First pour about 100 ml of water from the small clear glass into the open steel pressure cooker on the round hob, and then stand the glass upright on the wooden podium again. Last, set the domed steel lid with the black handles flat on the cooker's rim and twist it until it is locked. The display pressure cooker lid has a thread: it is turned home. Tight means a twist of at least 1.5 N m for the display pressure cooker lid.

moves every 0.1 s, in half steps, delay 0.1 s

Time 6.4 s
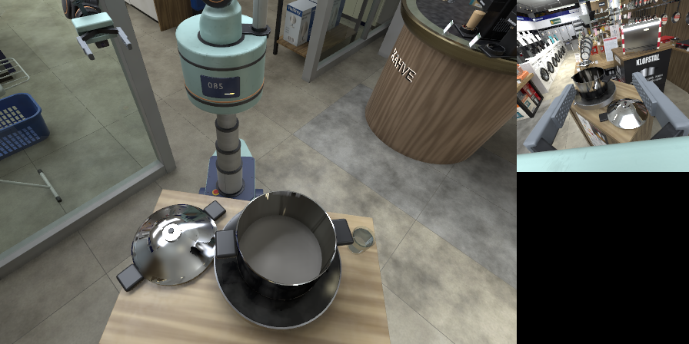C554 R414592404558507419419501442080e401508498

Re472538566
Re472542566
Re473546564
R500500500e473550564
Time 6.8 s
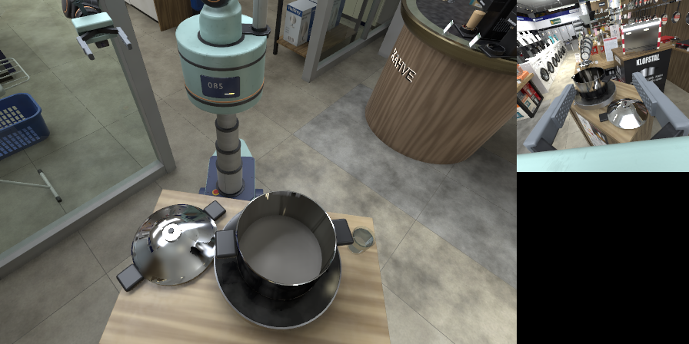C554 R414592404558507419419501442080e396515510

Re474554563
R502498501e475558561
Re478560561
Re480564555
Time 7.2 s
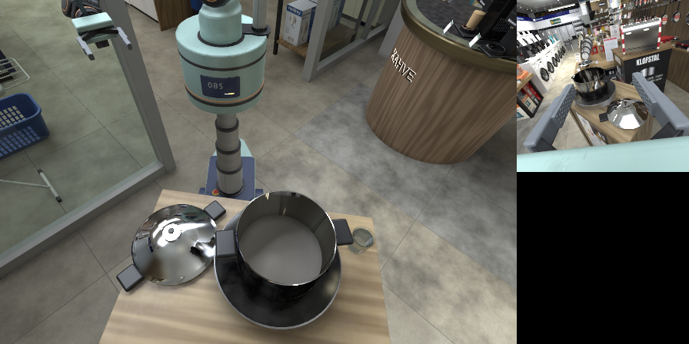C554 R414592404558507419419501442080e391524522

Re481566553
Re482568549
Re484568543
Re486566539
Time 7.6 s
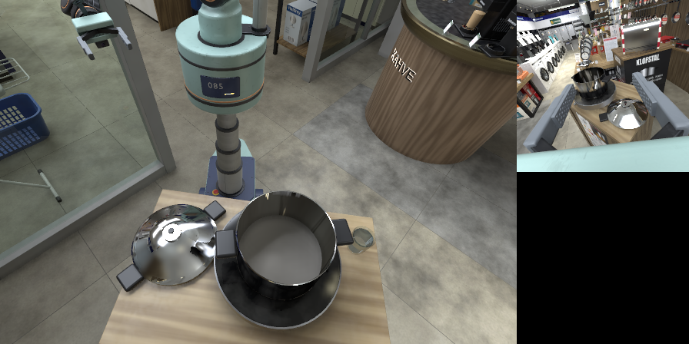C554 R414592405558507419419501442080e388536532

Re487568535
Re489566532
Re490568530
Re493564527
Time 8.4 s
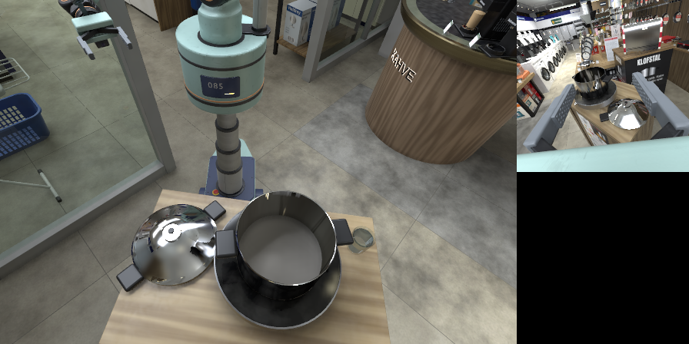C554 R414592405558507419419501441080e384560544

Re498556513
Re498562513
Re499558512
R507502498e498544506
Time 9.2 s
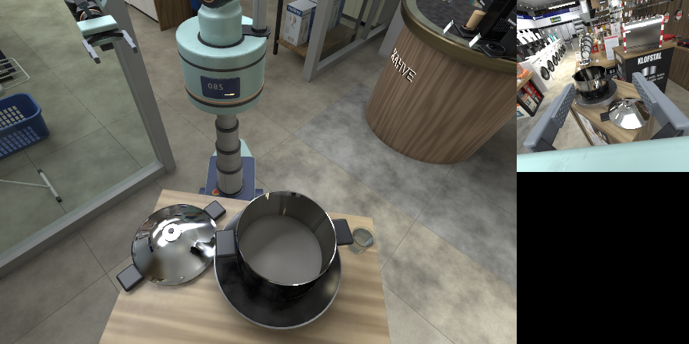C554 R419595403558508419419501442080e383577546

R604550472508496506500
R611554470509498509500
R613554471509498509500
R614554472509496509500
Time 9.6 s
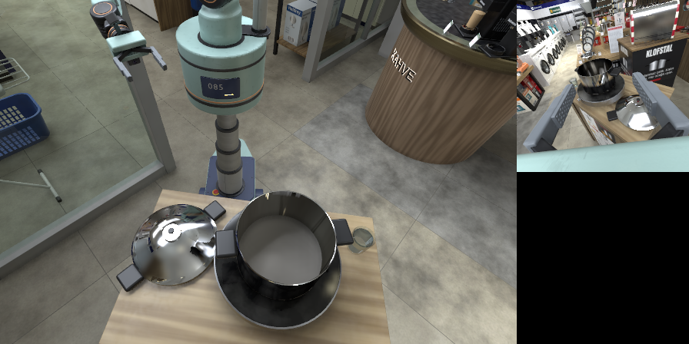C554 R438603398559514421420501440080e378577537

R613554471508496506500
R613554471508496506500
R613554471510498507500
R613554471509498509500e480514357
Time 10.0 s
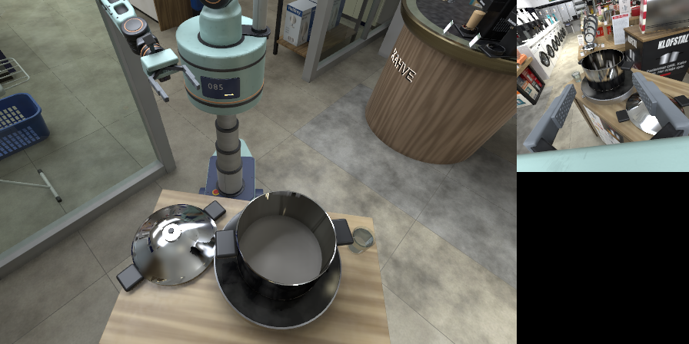C554 R459614392560521423421500438080e373579519

R613554471509496509500
R613554471509496509500
R613556471510496507500
R613554471510498507500
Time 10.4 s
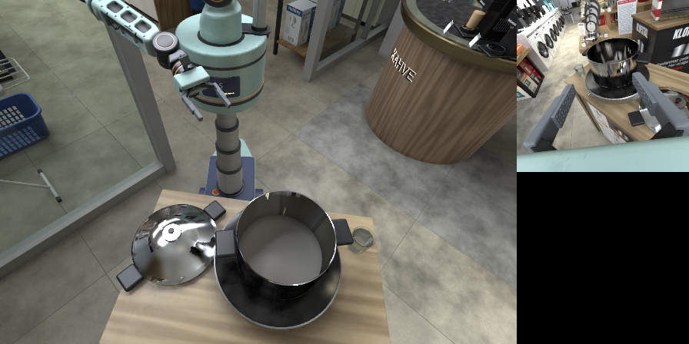C554 R480624386561528426423500437080e370583491

R613554471510498507500
R613552471509496509500
R611552470509496509500
R611554470507496507500
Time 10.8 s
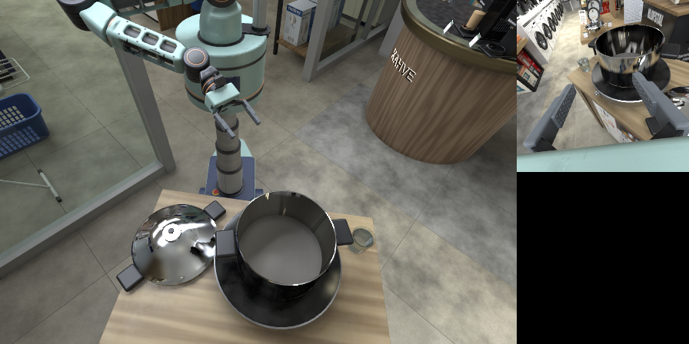C554 R501634381561535429424500435080e377590461

R611554470507498507500
R613554471508498506500
R611552470510498507500
R609554466508498506500
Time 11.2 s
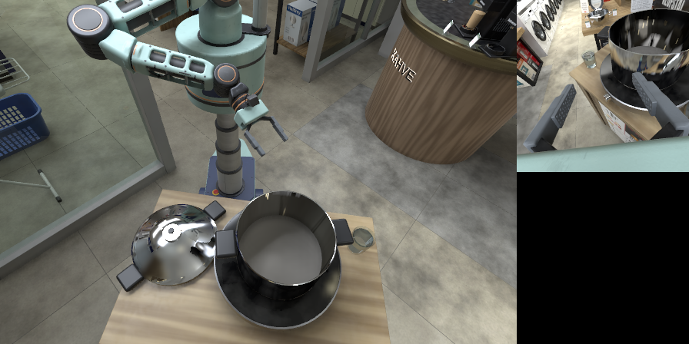C554 R521644375560541432425500434080e392598436

R604554462507498507500
R602556458507500507500
R599556453507500507500
R598556447506502505500
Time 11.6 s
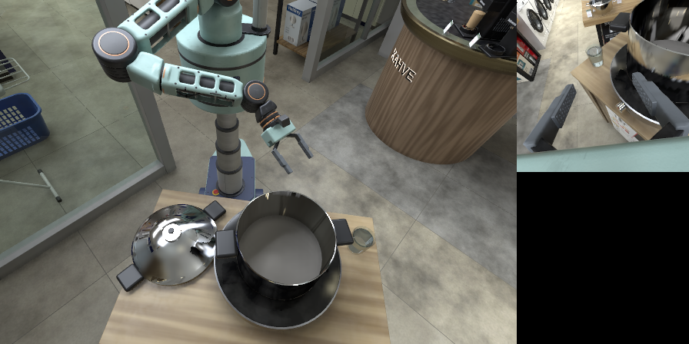C554 R541654367559547434426500433080e411603418

R592556441506504505500
R589558439506504505500
R585560434505506506500
R583560430505506504500e617506459
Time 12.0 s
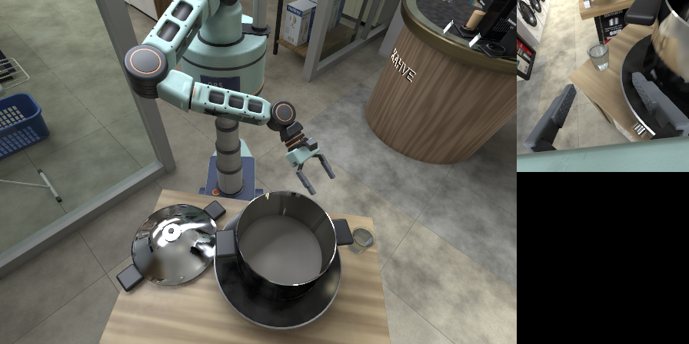C554 R558665357556552435424500435080e432608407

R582560428505508504500e620492461
R577556428505506504500
R572552431505506504500
R560544442504506505500
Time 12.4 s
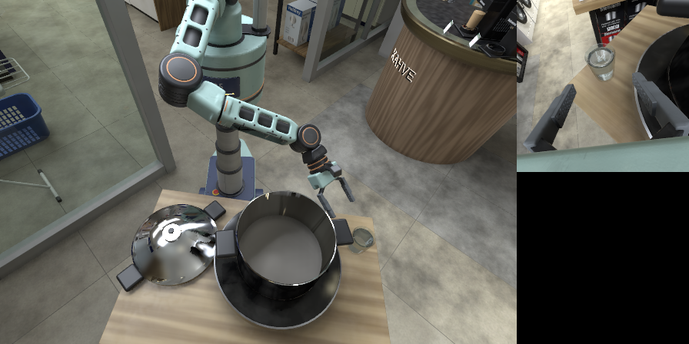C554 R574677344552555435422500438080e454608400

R542532459
R525518476
hold
hold
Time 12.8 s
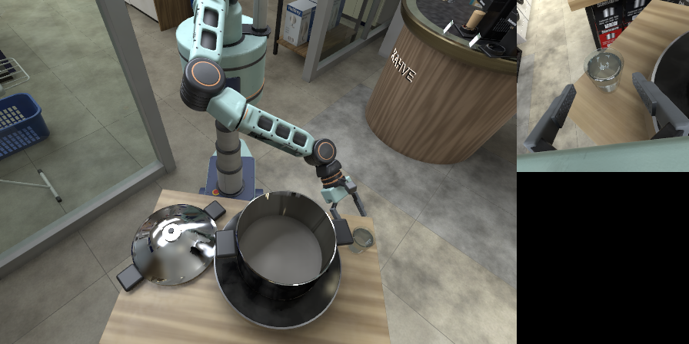C554 R582683337549557435420500440080e468610399

hold
hold
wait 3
R498496499
hold
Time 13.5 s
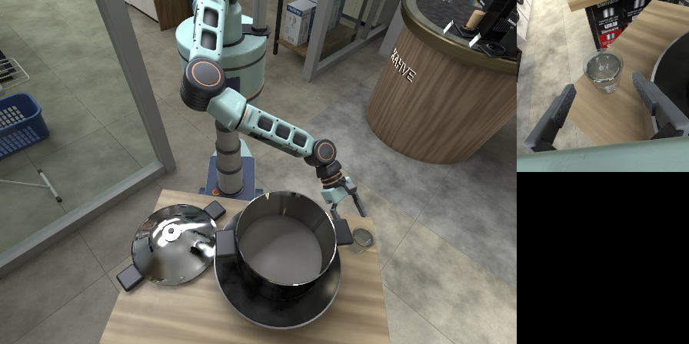C554 R581683336549557435420500440080e468610399

hold
R499500502
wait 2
R502504497
R509512491
R516528482
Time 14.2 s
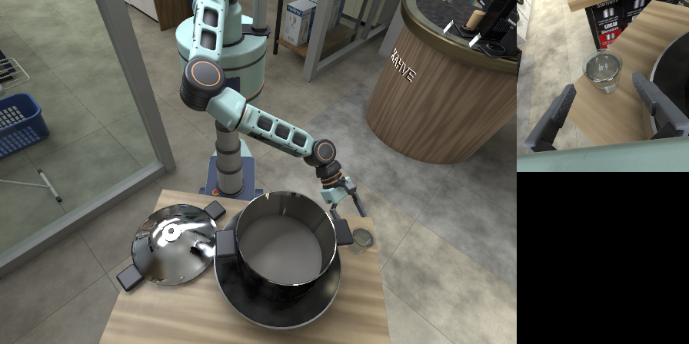C554 R581683336549557435420500440080e468610399

R522542474e544514505
R525550466e559506504
R530550462
R531544461
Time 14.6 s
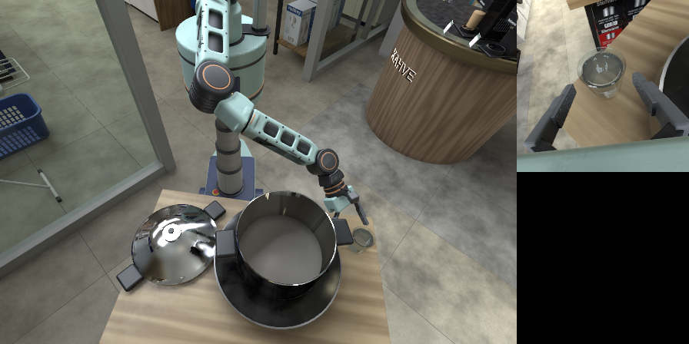C554 R585690332549557435420500439080e475612400

R529538464
R525530466
R522524469
R516518477
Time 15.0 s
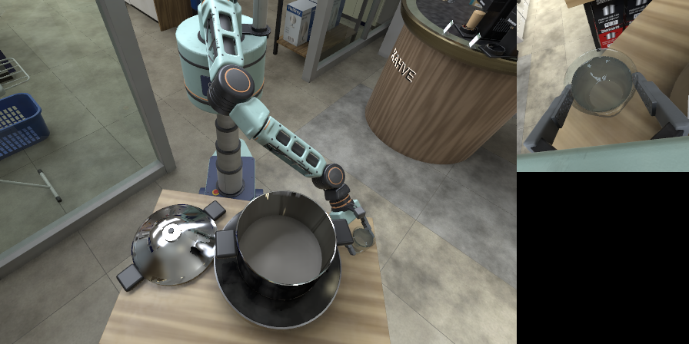C554 R590697325549557435420500439080e487616402

R511510485
hold
R501502498
R500500500
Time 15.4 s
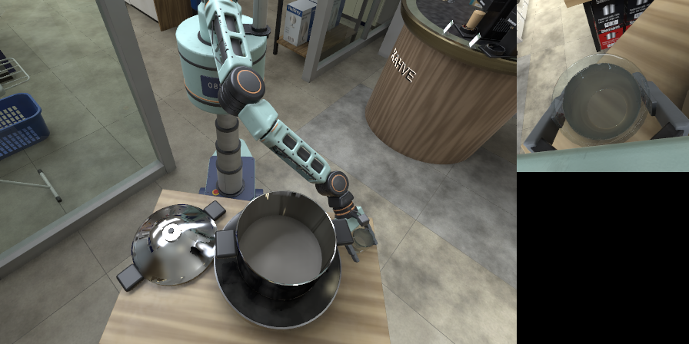C554 R593700321549557435420500439080e493618404

R500500500500500500460
R499498502500500500460
R499498502500500500460
hold
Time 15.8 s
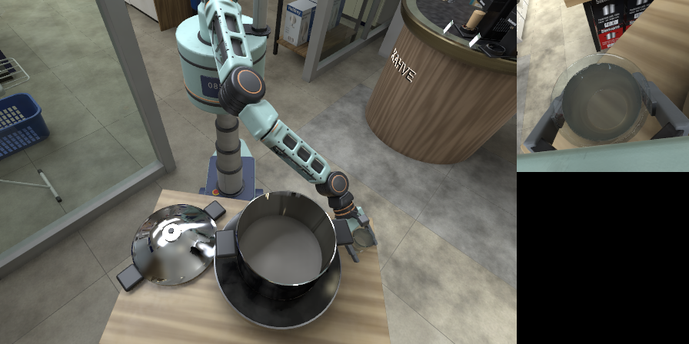C554 R592700321549557435420500439080e494618404

hold
R500500500500500500460
R500498500500500500490
R500498500500500500490
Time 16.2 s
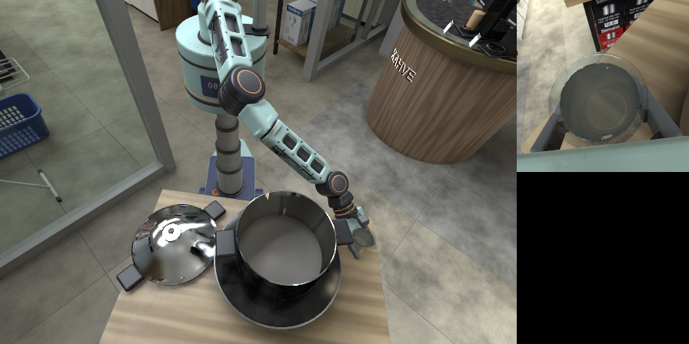C554 R592700321549557435420500439063e493618404

R500494500500500500490
R500486500
R500470500
R499454502
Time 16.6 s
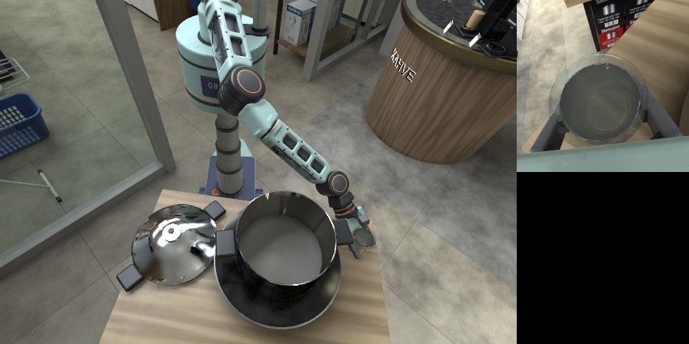C554 R593699321549558435420500439063e493617404

R499448502
R499456502
R500470500
hold
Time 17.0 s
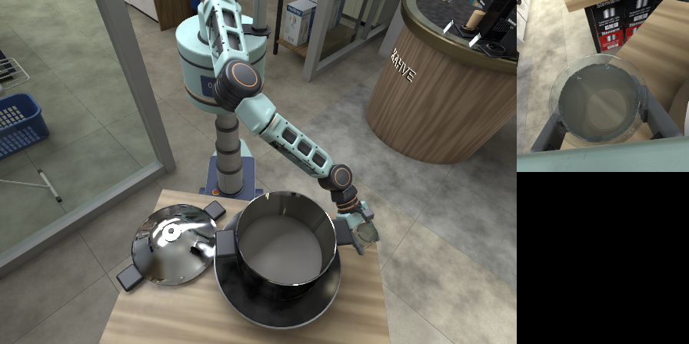C554 R592691321549557435420500439063e490611401

hold
hold
hold
hold
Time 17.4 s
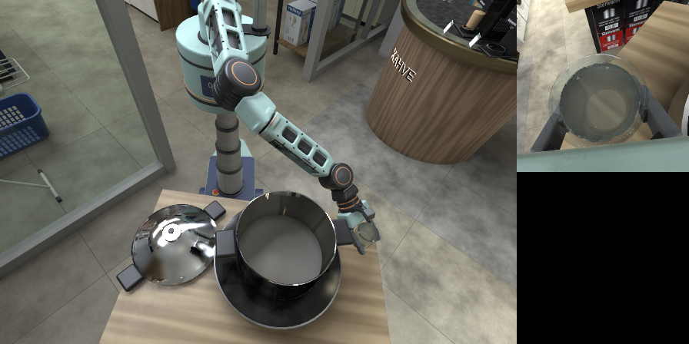C554 R593690321549557435420500440063e490610401

hold
hold
hold
hold
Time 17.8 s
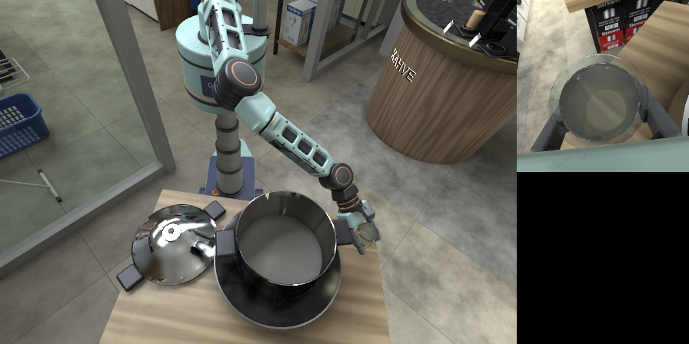C554 R593690321549557435420500439063e490610401

R499484502
R499468502
R496438502
R496416502
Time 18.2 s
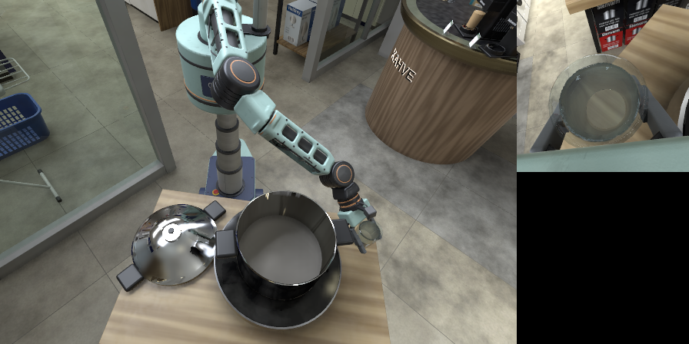C554 R593687321549557435420500440063e489609400

R496392502
R495380504
R493376502
R489380502
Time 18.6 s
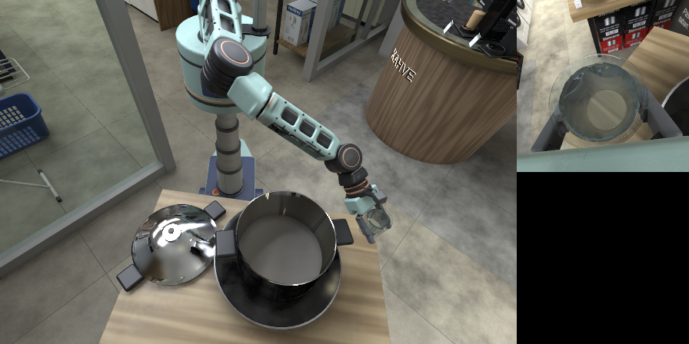C554 R592668322550557435420500440063e485595397

R481390499503502500500
R471402496
R457418491504504498500
R445432487504504498500
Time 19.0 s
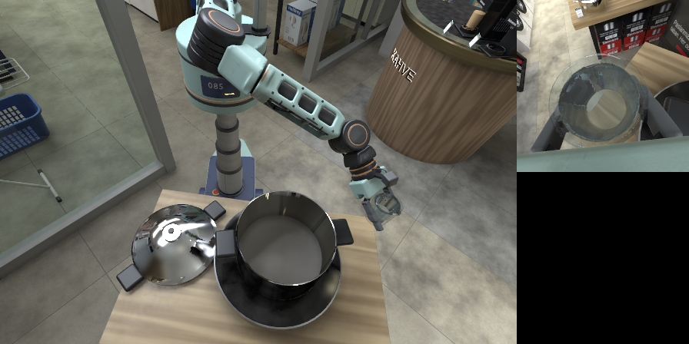C554 R588648321549558435420501440063e479579396

R431446482505506496500
R419460478507506498500e438464504
R407474475507508498500
R397486472510508497500
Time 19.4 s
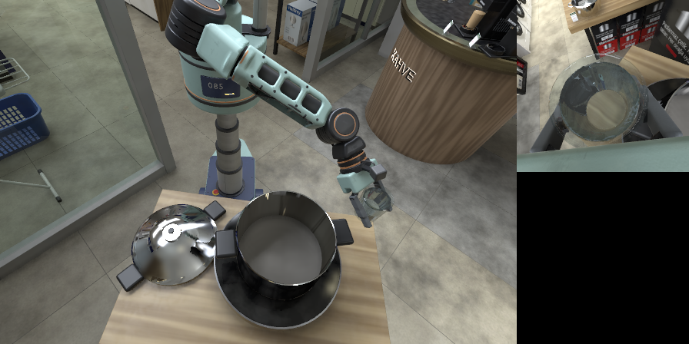C554 R575639318548559435418504443063e469569396

R388496470510508497500
R382504469511508495500
R384508470511510495500
R392512471512512494500
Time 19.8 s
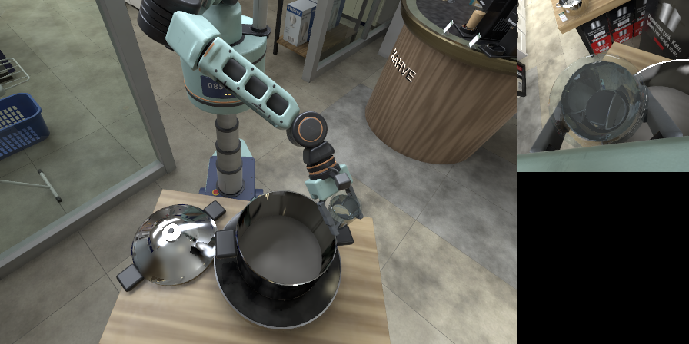C554 R555639312546562436415510448063e456565398

R412518478513514492500
R435528485515518489500
R460538493516520485500
R477546498517524483500e482548497
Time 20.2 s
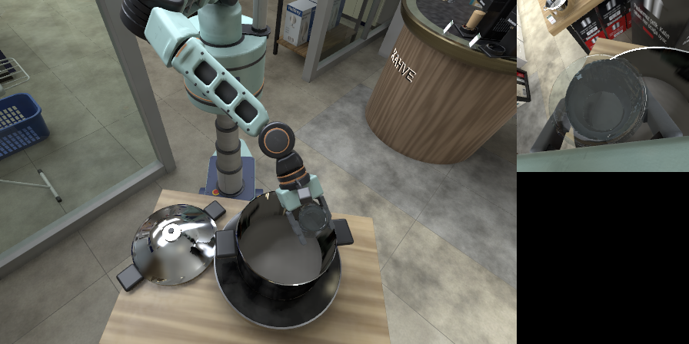C554 R539643308544565438411519458063e447564400

R487550501519524481500e486560495
R492550501519524481500e490556497
R490550503519524481500
R492546504519524481500
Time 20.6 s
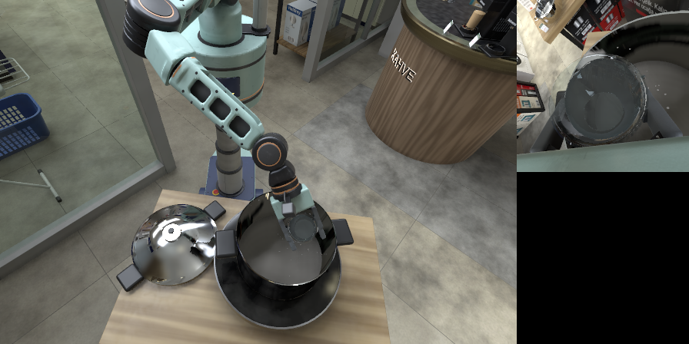C554 R537653307542568439409534475063e445573399

R495538504519524481500
R496530502519524481500
R496522502516522482500
R498516503515522483500
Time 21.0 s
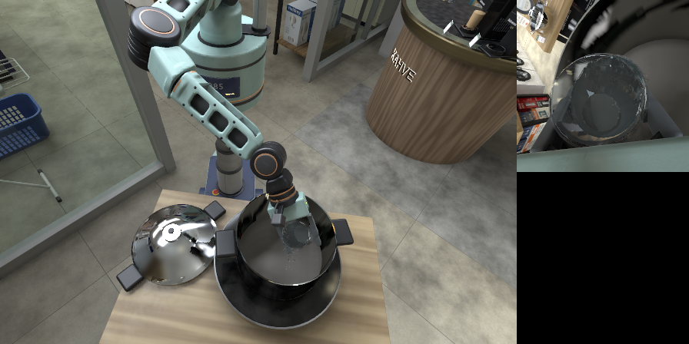C554 R536660308541570441412547494063e444581399

R498510503512520484500
R500508503512520484500
R502508501512520484500
R502508501513520485500
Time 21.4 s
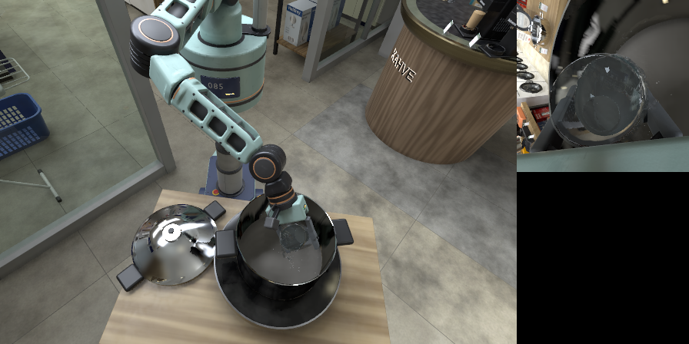C554 R535663308541570441417556509063e443586400

R499510502513520485500
R499508502513520485500
R499508502512522484500
R500508503512522484500
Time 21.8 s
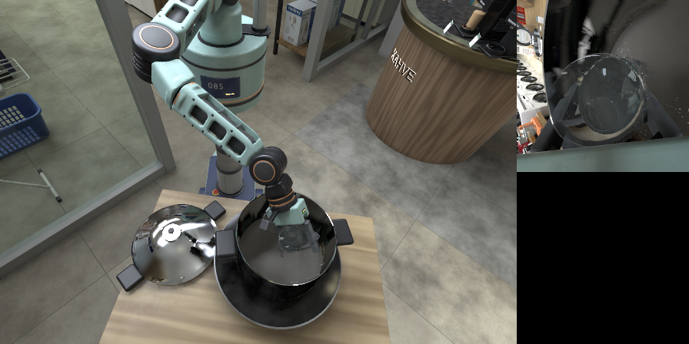C554 R535665308540571442425562524063e443590400

R500508503512520484500
R499508502512518484500
R499506502511516485500
R499504502508514489500
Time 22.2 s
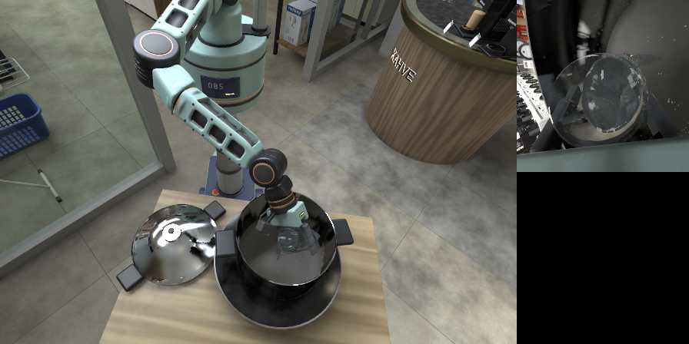C554 R535667308540572443436567538063e443594400

R500502503506510495500
R499502502505506496500
hold
hold
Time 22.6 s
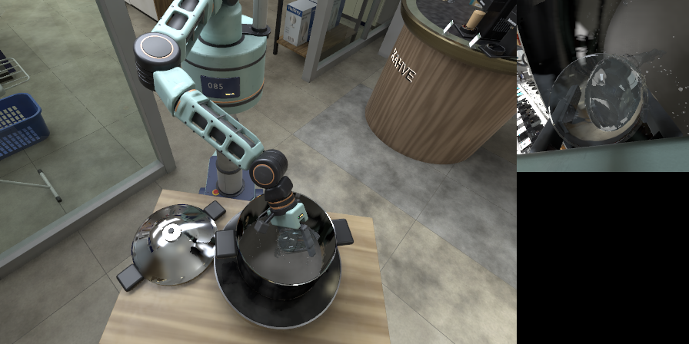C554 R535668308540572443441567545063e443596401

hold
hold
hold
hold
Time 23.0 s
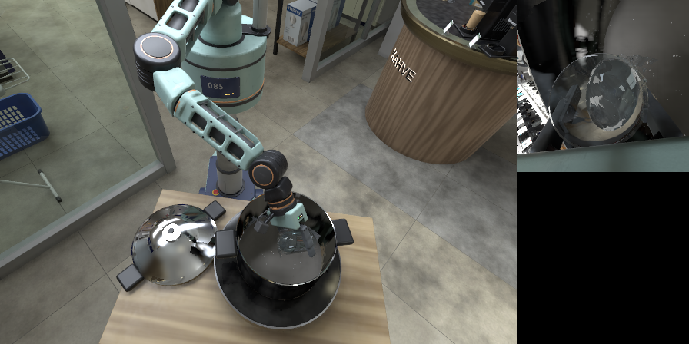C554 R535668308540572443441567545063e443596401

hold
R502494501497498500500
R502488501495494504500
R499476502490486510500
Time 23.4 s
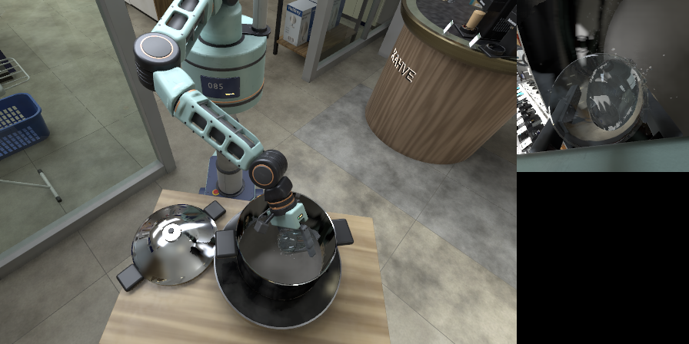C554 R536668308540572443441568544063e443596401

R499466502487480515500e494474498
R499458502483474520500
R502454501480472520500
R503446500478470521500
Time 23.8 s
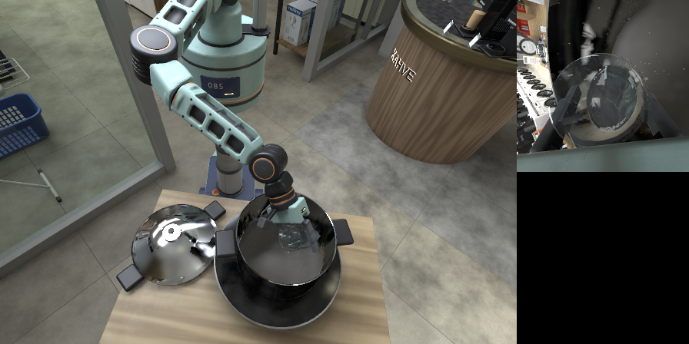C554 R535662308540571442429565529063e442592400

R507440500478472521500
R508432499478472521500
R514430501478472521500
R525432503476472520500
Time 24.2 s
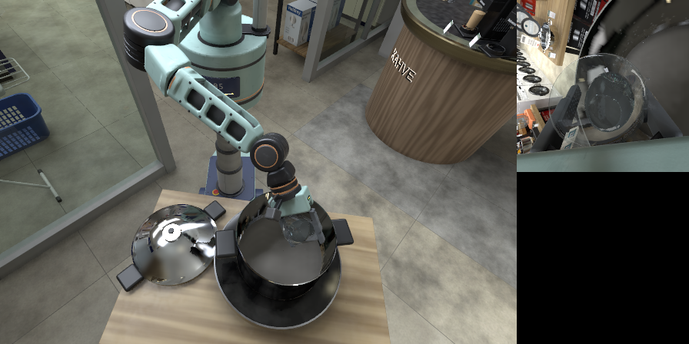C554 R537651307542568439418557506063e441582400

R539438508476472520500
R558452515478474521500
R579464520478474521500
R602478530480476520500e562490486
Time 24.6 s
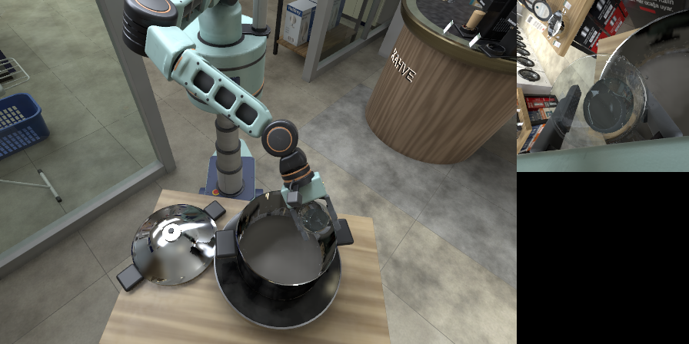C554 R545641309544564437412545484063e444573400

R614484534480476520500
R620490535481478519500
R617492533480478517500
R610500533481478516500
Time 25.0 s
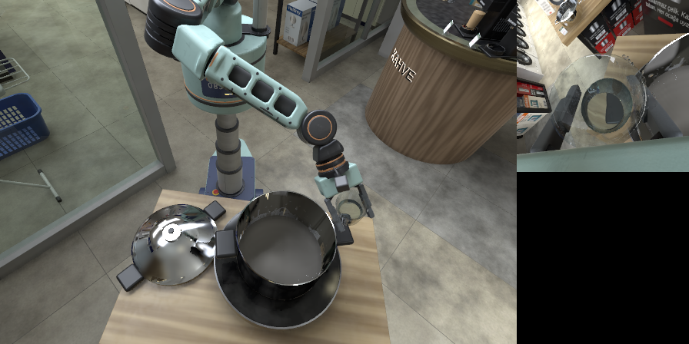C554 R566638315546562436411530466063e457571397

R599510530483478517500
R586528525484480515500
R574542521485484514500
R557560517486486512500
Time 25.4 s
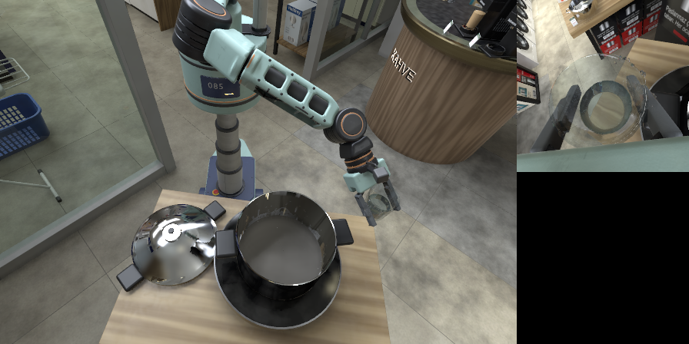C554 R584642320548559436414516451063e473572396

R543572512489488512500
R528592506491490509500
R518606503493492507500
R509616501493492507500
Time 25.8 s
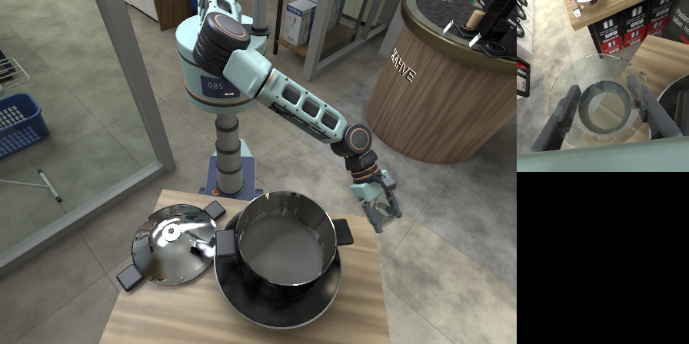C554 R591657321549558435417507444063e482581396

R504618501493494507500
R502618501494494505500
R502616501495496504500
R500608500
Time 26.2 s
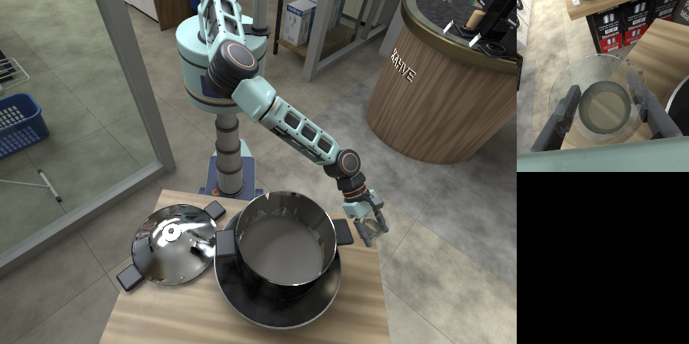C554 R593679321549557435420501440063e488597398

R500600500
R499578502
R499556502500500500500
R499530502
